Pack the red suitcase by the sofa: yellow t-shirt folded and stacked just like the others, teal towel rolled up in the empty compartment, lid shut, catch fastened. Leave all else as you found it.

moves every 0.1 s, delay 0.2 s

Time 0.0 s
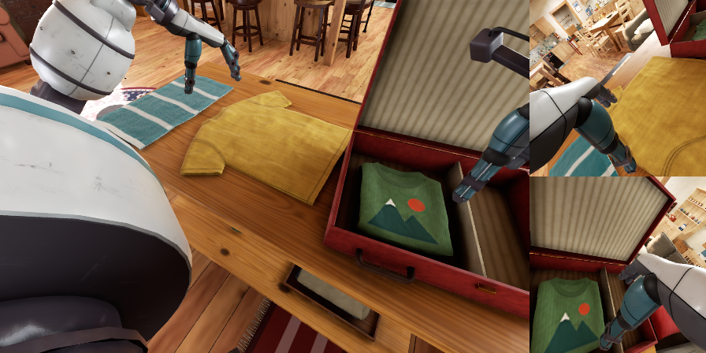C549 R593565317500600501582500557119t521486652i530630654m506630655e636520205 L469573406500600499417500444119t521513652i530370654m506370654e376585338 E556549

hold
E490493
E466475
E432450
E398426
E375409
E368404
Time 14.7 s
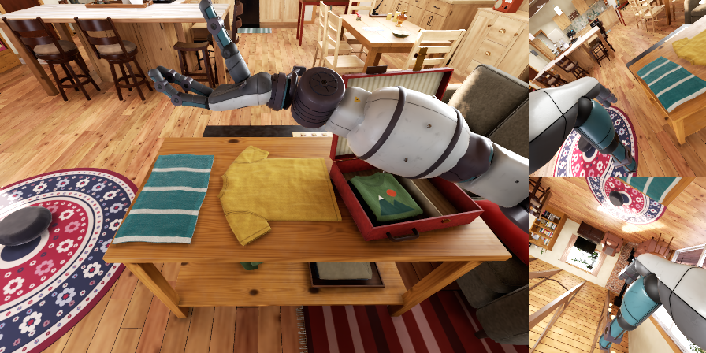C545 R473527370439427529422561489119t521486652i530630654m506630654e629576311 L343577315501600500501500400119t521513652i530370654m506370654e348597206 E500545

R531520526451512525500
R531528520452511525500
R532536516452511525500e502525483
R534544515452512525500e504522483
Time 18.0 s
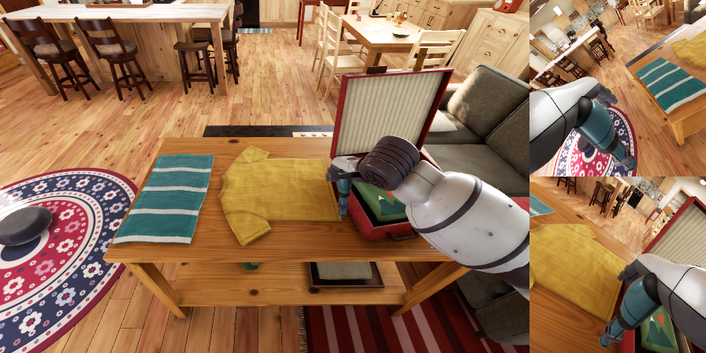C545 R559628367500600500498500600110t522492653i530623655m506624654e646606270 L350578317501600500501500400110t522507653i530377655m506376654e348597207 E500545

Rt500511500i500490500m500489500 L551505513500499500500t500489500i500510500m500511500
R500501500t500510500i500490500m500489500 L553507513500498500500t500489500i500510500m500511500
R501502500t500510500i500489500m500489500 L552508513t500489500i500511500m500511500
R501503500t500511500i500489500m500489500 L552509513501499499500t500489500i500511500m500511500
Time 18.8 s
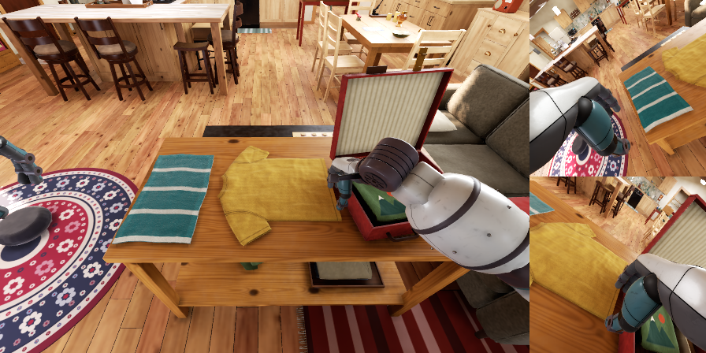C545 R560629367500600500498500600058t522517653i530596655m506596655e646606269 L389584327500600499506499400057t522481653i530404655m506404655e342586215 E500545

R501504501t500502500i500496500m500498500 L549516513500499499500t500498500
R501504500t501511498i500488498m500493499 L537513509t500501500m500501500
R501503500t500501500i500499500m500499500 L524509506501499499500t500492499i500506499m500503499
L517506504t500498500i500501500m500501500
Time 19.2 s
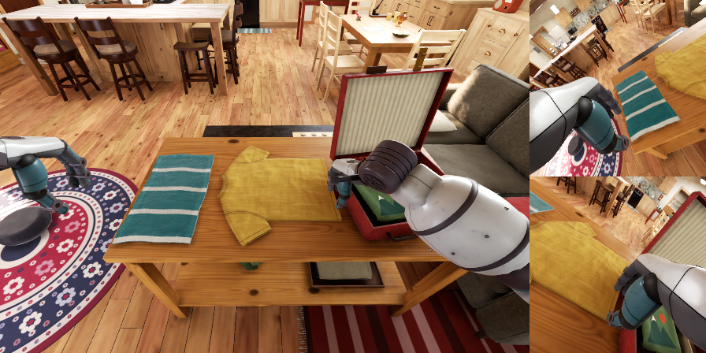C545 R560631368500600500498500600045t522524653i530589655m506591654e646607268 L408589331499600499507499400049t522478653i530408655m506408654e337570224 E500545

R499501500 L515506504t500496500i500503500m500502500
R500501500 L515506504t500502500i500497500m500499500e497474512
R501502500 L515507504500499499500i500498500m500499500e500486515
R501502501 L517507505e504514518
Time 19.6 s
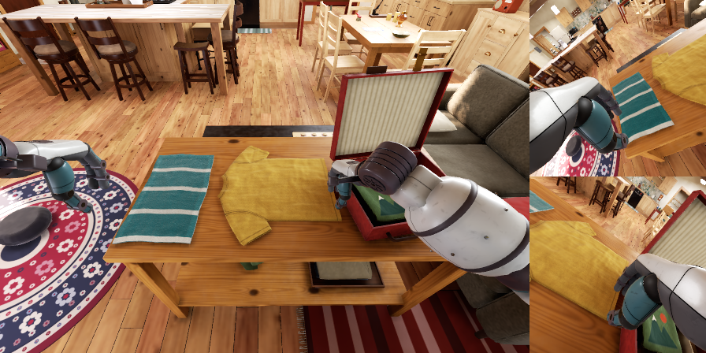C545 R560632368500600500498500600045t522525653i530591655m506591654e646607268 L415592333500600500508500400043t522474653i530411655m506410654e335560228 E500545

R500503501 L520509505e510536524
R500503501 L522511506500499500500e513542529
R501503500 L522511506e515540529
R502503501 L526513506500499500500
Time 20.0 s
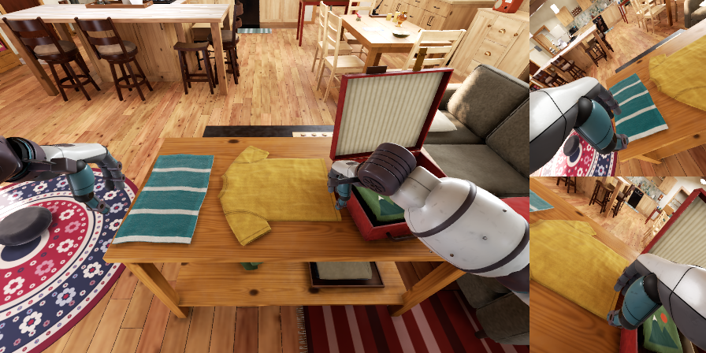C545 R560633368500600500498500600046t522525653i530591655m506591654e646607268 L422596335501600500509500400046t522475653i530409655m506409654e338569237 E500545

R502506501 L536519508500499500500e524544538
R501508501 L544524510500498500500e531547546
R502508501 L547526511e536547546
R502508502 L547528511500498500500e539546541
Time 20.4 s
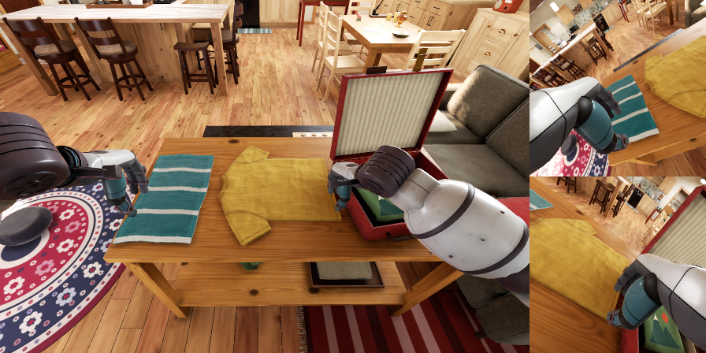C545 R561635368500600500498500600046t522525653i530591655m506591654e646607267 L433601338501600500510500401046t522475653i530409655m506409654e344582247 E500545

R502509501 L546529510500498500500
R501509500 L545529509
R502509500 L544530509500498500500
R502510501 L544532508
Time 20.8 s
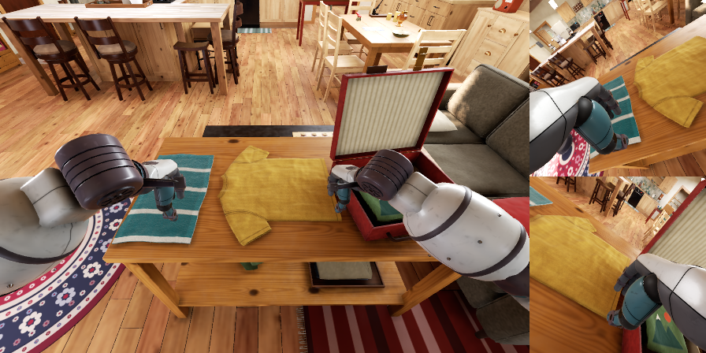C545 R561638369500600500498500600046t522525653i530591655m506591654e646608266 L454614342501600499513499401046t522475653i530409655m506409654e362604267 E500545

R502510502 L543532509501498500500
R502511502 L542534508501498501500e536526516
R503512501 L540536508e534523512
R503515501 L537539507500498500500e531522507
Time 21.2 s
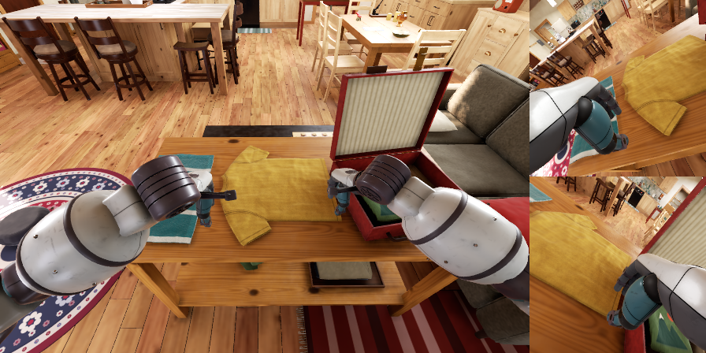C545 R562642369500600500498500600046t522525653i530591655m506591654e646609264 L471626346500600500516500401046t522475653i530409655m506409654e378616275 E500545

R503517502 L534542506e528523501
R502517502 L530542504500498499500e524521498
R503515502 L524538503
R502512501 L518530503501499500500
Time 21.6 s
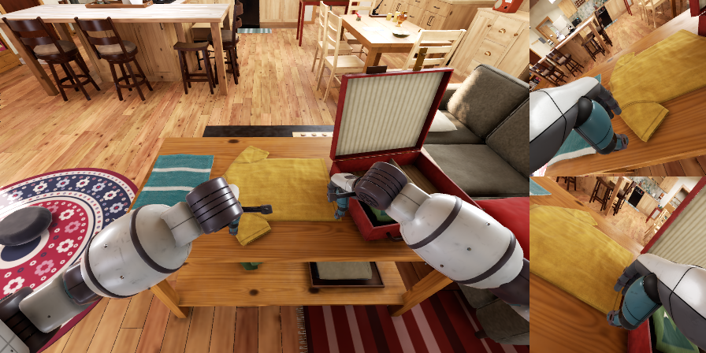C545 R563649370500600500498500600046t522525653i530591655m506591654e646611262 L485643348500600499518499402046t522475653i530409655m506409654e390625277 E500545

R502509501 L513523502
R501506501 L508515501
hold
hold
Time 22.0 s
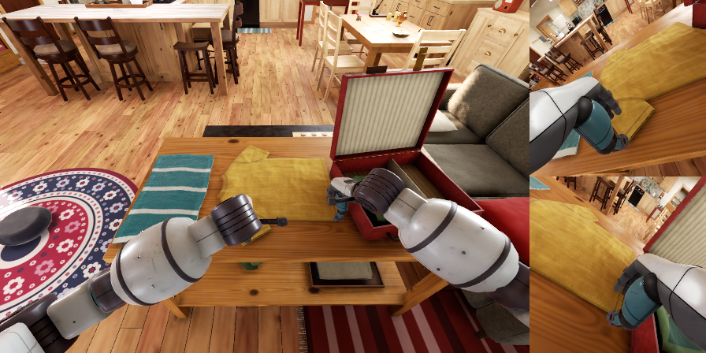C545 R564652371500600500498500600046t522525653i530591655m506591654e645612261 L491652349499600500519500402046t522475653i530409655m506409654e395629276 E500545

hold
L500500500
R500501499 L500501500
R500506499 L500506499
R500513498e500501498 L500513497
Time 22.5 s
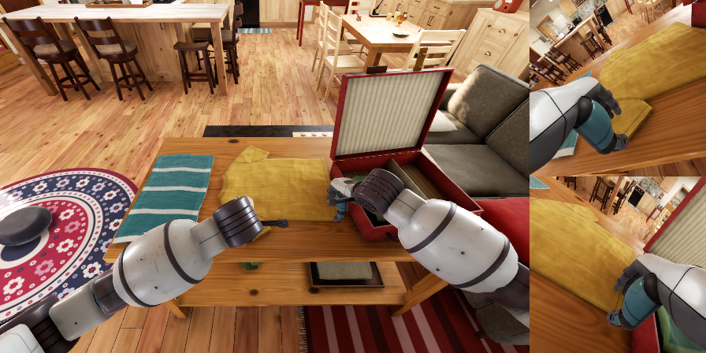C545 R564653371500600500498500600046t522525653i530591655m506591654e645612261 L491653349500600500519500402046t522475653i530409655m506409654e395629275 E500545

R500518498 L500518495
R500517498 L500518495
R500512499 L500512497e497500495
hold
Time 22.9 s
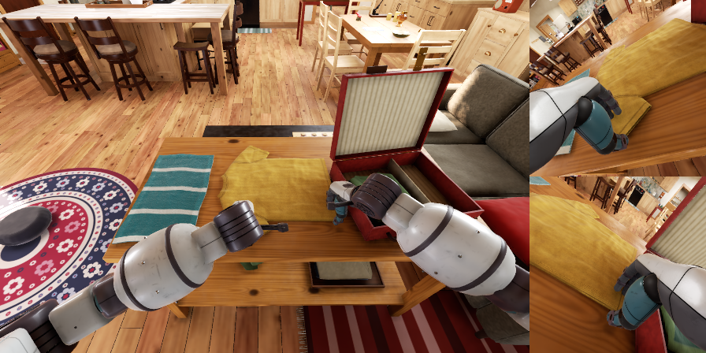C545 R564658370500600500498500600046t522525653i530591655m506591654e645613260 L491658348500600500519500402046t522475653i530409655m506409654e395631272 E500545

hold
hold
hold
R500500500 L500500500
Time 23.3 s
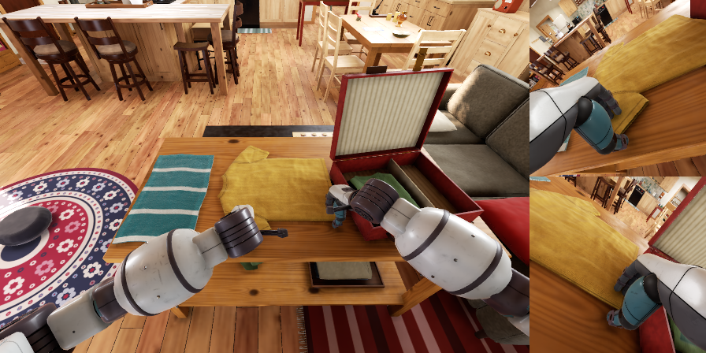C545 R564660370500600500498500600046t522525653i530591655m506591654e645613259 L491660348500600500519500402046t522475653i530409655m506409654e394630272 E500545

R500501500 L500502500
R500503500
L500503500
R500502500
hold
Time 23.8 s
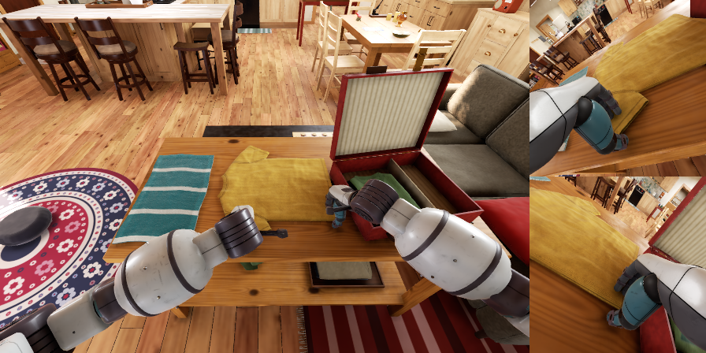C545 R564661370500600500498500600046t522525653i530591655m506591654e645613259 L491661348500600500519500402046t522475653i530409655m506409654e394631272 E500545

hold
L500501500
R500501500 L500502500
Ri500501500
hold
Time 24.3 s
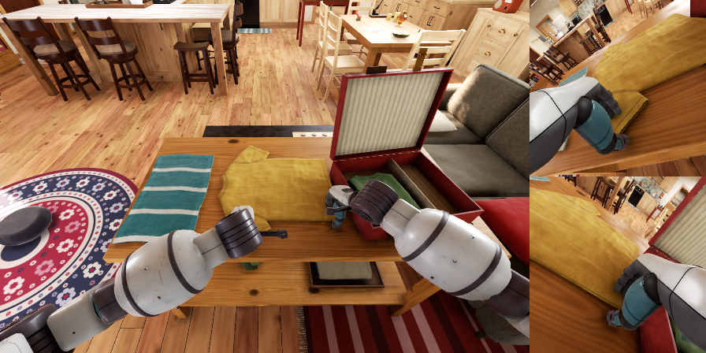C545 R564661370500600501498499600046t522525653i530591655m506591654e645613259 L492661348500600500519500402046t522475653i530409655m506409654e394631272 E500545

hold
Rt500504500i500496500m500497500 Lt500497500i500504500m500503500
Rt500506500i500495500m500495500 Lt500496500i500505500m500504500
Ri500495500 Lt500496500i500505500m500504500
Rt500505500i500494500m500495500 Lt500496500i500505500m500504500
Rt500505500i500494500m500495500 Li500506500m500504500
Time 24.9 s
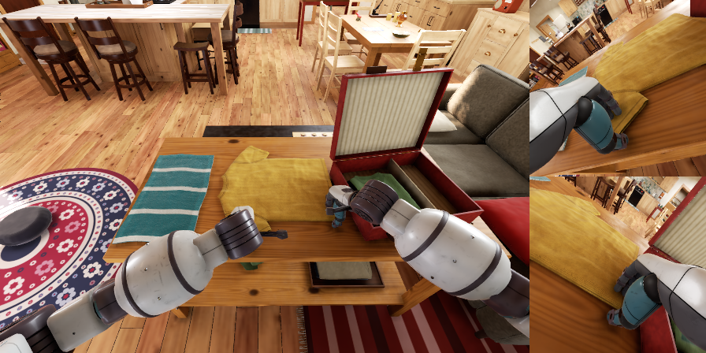C545 R564661370500600501498499600039t522528654i530588655m506588654e645613259 L491661348500600500519500402041t522473653i530412655m506412654e394631271 E500545

Rt500505500i500494500m500495500 Lt500497500i500506500m500504500
Rt500505500i500494500m500495500 Lt500497500i500506499m500504500
Rt499505500i500494500m500495500 Lt499497500i500506499m500504500
Rt499505500i500494500m500495500 Lt499497500i500505500m500504500
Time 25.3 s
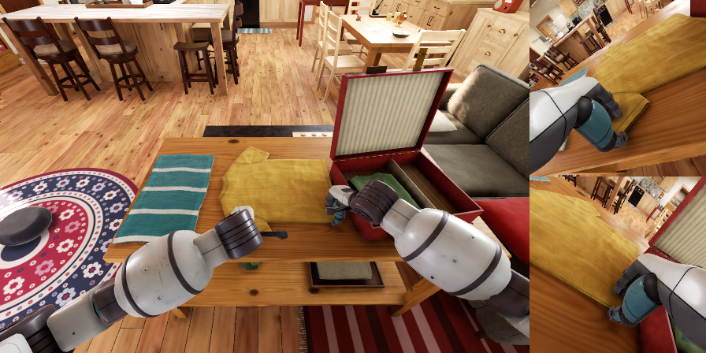C545 R564661370500600501498499600029t522533654i529582655m506583654e645613259 L491661348500600500519500402033t522470653i530417655m506416654e394631272 E500545

Rt500505500i500493500m500495500 Lt500497500m500504500
Rt500505499i500493499m500495500 Lt500496500i500504500m500504500
Rt500505499i500493499m500495500 Lt500496500i500505500m500504500
Rt500505500i500493500m500495500 Lt500496500i500505500m500504500
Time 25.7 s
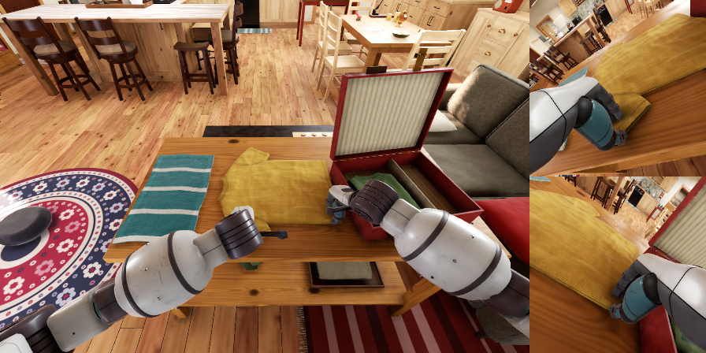C545 R564661370500600501498499600015t521540654i529575655m506576654e645613259 L491661348500600500519500402024t521466653i530423655m506421654e394631272 E500545

Rm500495500 Lt500496500i500505500m500504500
Rt500503500i500495500m500495500 Lt500496500i500506500m500504500
Rt500505500i500493499m500495500 Lt500496500i500506500m500504500
Rt500505500i500493499m500495500 Lt500496500i500506499m500504500
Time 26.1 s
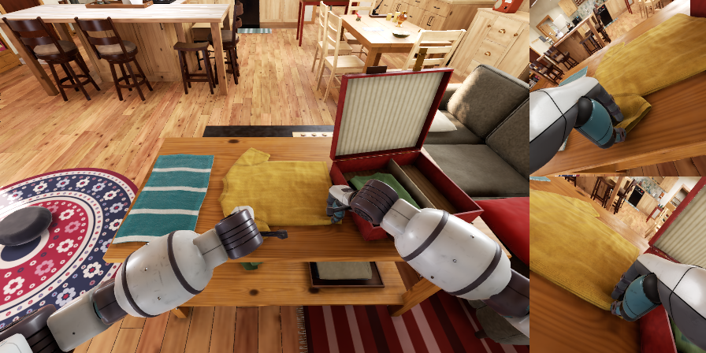C545 R564661370500600501498499600004t522545653i529568655m506570654e645613259 L491661348500600500519500402014t522461653i530428655m506426654e394631272 E500545

Rt500505500m500495500 Lt500496500i500507499m500504500
Rt500507500m500495500 Lt500496500i500506499m500504500
Rt500509498i500493498m500497499 Lt500496500i500505500m500504500
Rt502523492i499485494m500493496 Lt500495500i500504499m500505500
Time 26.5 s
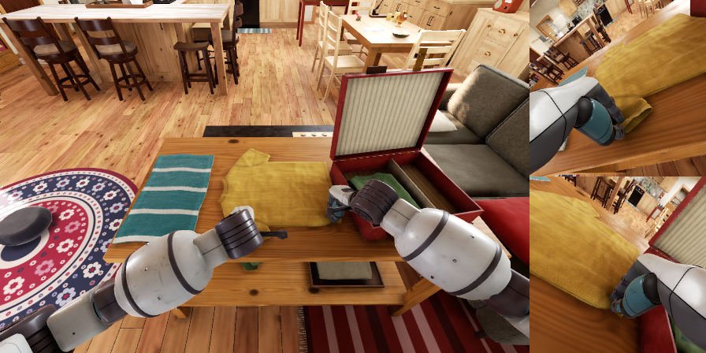C545 R564661370500600501498499600000t522546654i530564655m506565655e645613259 L491661348500600500519500402004t522457653i530435655m506431654e394631272 E500545

Rt504535485i499477490m501489494 Lt500494500m500505500
Rt505536482i498476488m501489494 Lt500493500i500502500m500505500
Rt506535483 Lt500492498i500506498m500502499
Lt502479492i499516494m500506497
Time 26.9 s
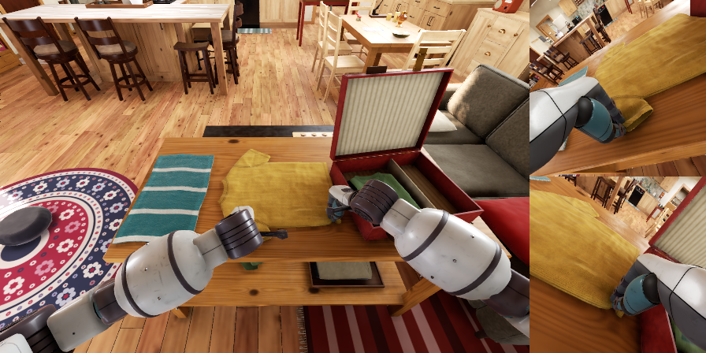C545 R564661370500600500498500600000t519552653i529561654m506561653e645613259 L491661348500600500519500402000t522455654i530436655m506436655e394631272 E500545

Rt506533484 Lt504466485i498524489m501510494
Lt504462483i498527488m501511494
Lt505463483
hold
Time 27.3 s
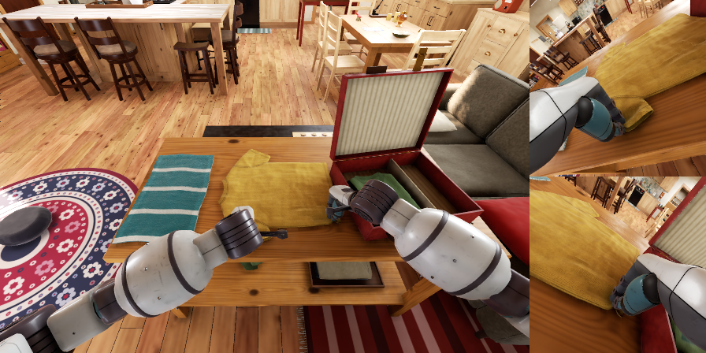C545 R564661370500600500498500600000t520553653i531561654m506560653e645613259 L491661348500600500519500402000t521453654i531437655m506439654e394631272 E500545

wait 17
R499500499 L500499500
R498499499 L499498499
R498497498 L498496498
R497495498 L497495498
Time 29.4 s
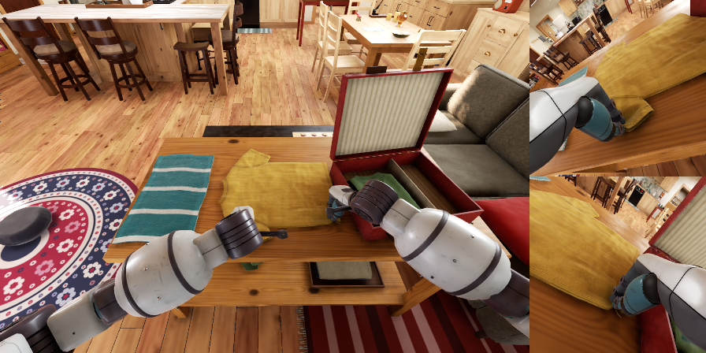C545 R564661370500600500498500600000t520553653i531561654m506560653e645614259 L491661348500600500519500402000t521453654i530438655m507439654e394631272 E500545

R497494497 L497494497
R496494497 L496493496
R496493496 L496493496
R496493496 L496493497
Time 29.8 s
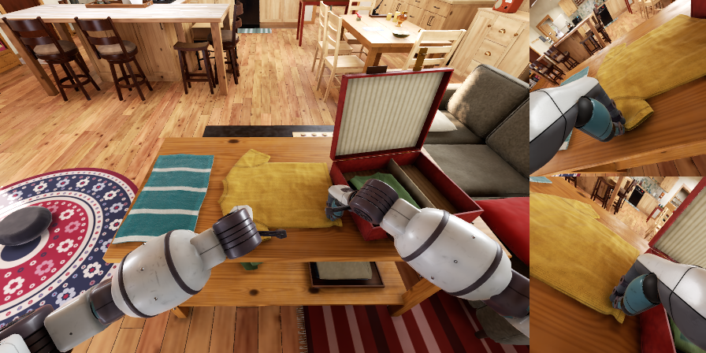C545 R563659369500600500498500600000t520553653i531561654m506560653e645613259 L490659347500600500519500402000t521453654i530438655m507439654e393630271 E500545

R497494497 L497494497
R498496498t502499500i499503500m500505501 L497494497
R498496498 L498495497
R498498498
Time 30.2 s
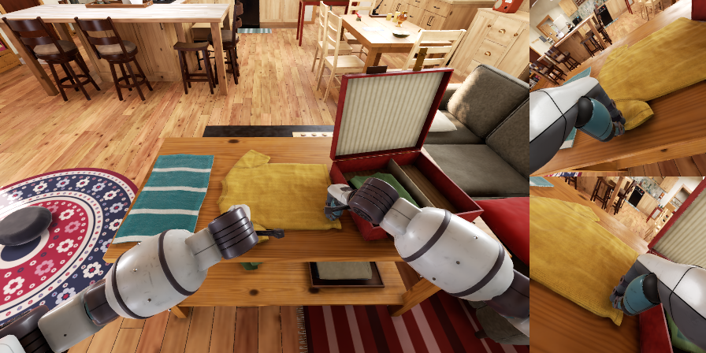C545 R561656367500600501498499600000t520553653i531561655m506560653e645613260 L489656345500600500519500402000t521453654i530438655m507439654e392630271 E500545

Rt503521492i499486494m500495498
Rt503522491m500493497 L500500500
R500500500t502513495i499491496m500496498
Rt501503499i499498499m500500501
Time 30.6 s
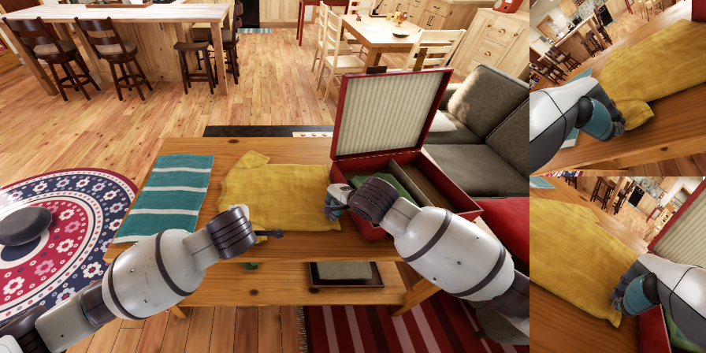C545 R561655367500600500498500600000t520552653i531564655m506564654e645613260 L488655345500600500519500402000t521453654i530438655m507439654e391629271 E500545

Rt501499500i499500500m500501501
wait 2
Rt501502499
R500499500500498500500t501499500i500502500m500503500
R499499499500496500500t500486501i501514502m500510501
R498498498500492500500t501474501i501526501m500524501
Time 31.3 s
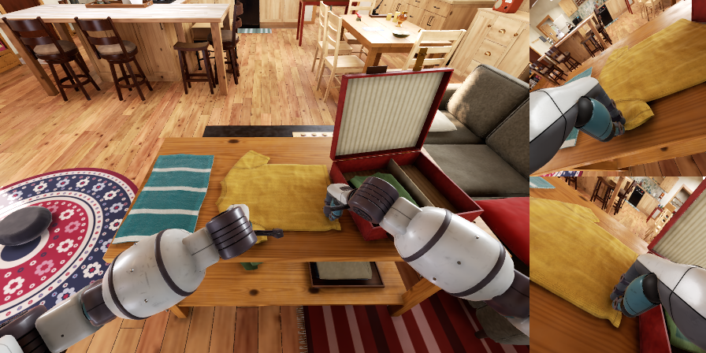C545 R561655367500600500497500600000t520552652i531565655m506563654e645613260 L488655345500600500519500402000t521453654i530438655m507439654e391629271 E500545

R497497498500488500500t500470500i500528500m500527501
R497496498500484500500m500520499
R496496497500482500500t500490499i499509499m500511499
R496496497500481501500t501497500
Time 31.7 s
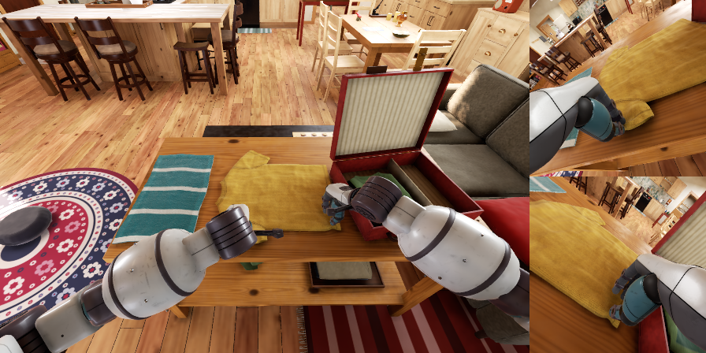C545 R560654366500600501485500599044t520526653i531591656m506588655e648610260 L488655345500600500519500402000t521453654i530438655m507439654e391629271 E500545

R496496498500481501500
R497497498499481501500
R497498497499481500500t501501500i499499499
R498498498500481501500
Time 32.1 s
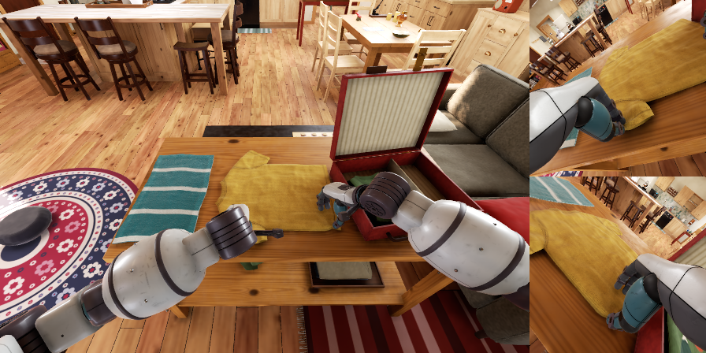C545 R558653365500600501459500591056t521520653i531596655m505595654e652604261 L488655345500600500519500402000t521453654i530438655m507439654e391629271 E500545

R498499497500481501500
R499499498500481501500
R499500498500481500500
R500500498500481500500
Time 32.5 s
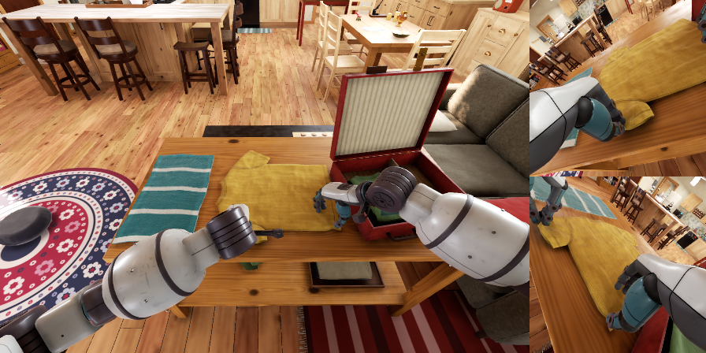C545 R557652364500600500437500577054t522520653i530595654m505595654e654599262 L488655345500600500519500402000t521453654i530438655m507439654e391629271 E500545

R501501497499481500500
R501500497499481501500
R501501498500481501500e500494509
R500503497500480501500
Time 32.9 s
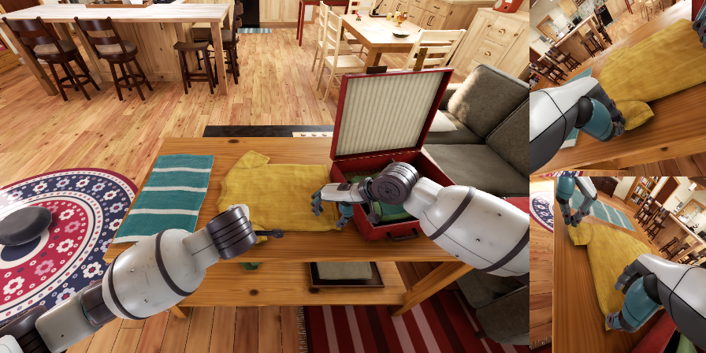C545 R557652363500600500418500558054t522520653i530595654m505595654e655596265 L488655345500600500519500402000t521453654i530438655m507439654e391629271 E500545

R500503498500480500500
R500503498500481501500
R500504498500481500500
R500505498499481500500
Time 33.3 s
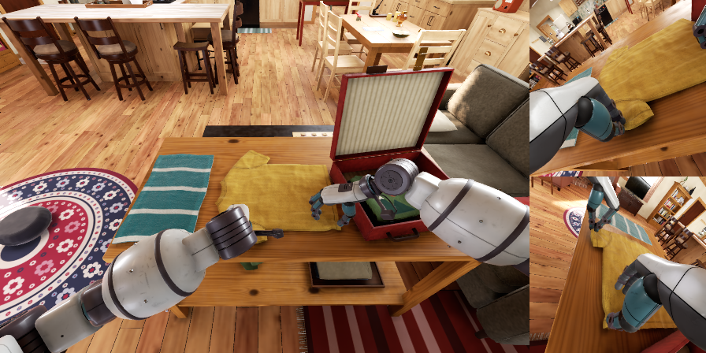C545 R557653362499600501406499533054t522520653i530595654m505595654e653595268 L488655345500600500519500402000t521453654i530438655m507439654e391629271 E500545

R499505499499481500500
R501507500500484500500
R500511499500490500500
R500511499500495500500
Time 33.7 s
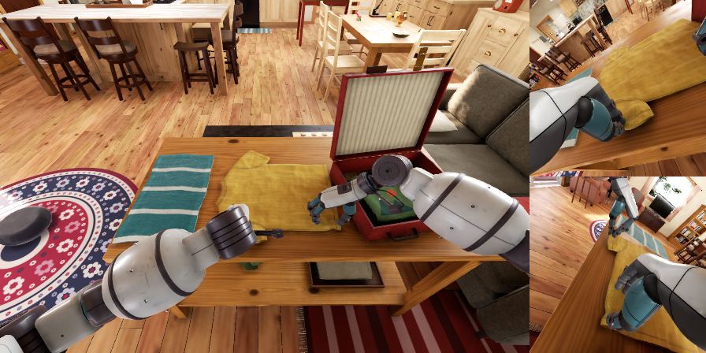C545 R557655361498600500400498508054t522521653i530595654m505595654e650597273 L488655345500600500519500402000t521453654i530438655m507439654e391629271 E500545

R500510500
R500506500
hold
hold
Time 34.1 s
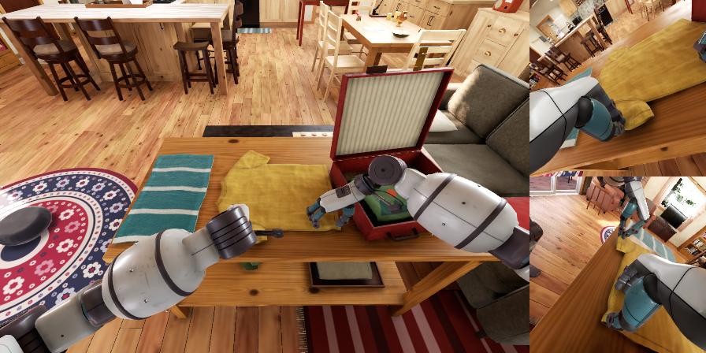C545 R557659361498600500400498501054t522521653i530595654m505595654e649599273 L488655345500600500519500402000t521453654i530438655m507439654e391629271 E500545

hold
R500502500
R499503500
R499504500
R499503500
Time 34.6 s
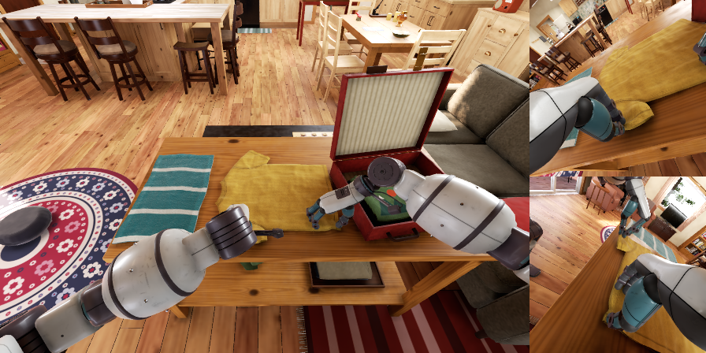C545 R557660361498600500400498501054t522521653i530595654m505595654e648599273 L488655345500600500519500402000t521453654i530438655m507439654e391629271 E500545

hold
hold
R499502500t500503500i500497500m500497500
R498502500t500504500i500496500m500495500
R497502500
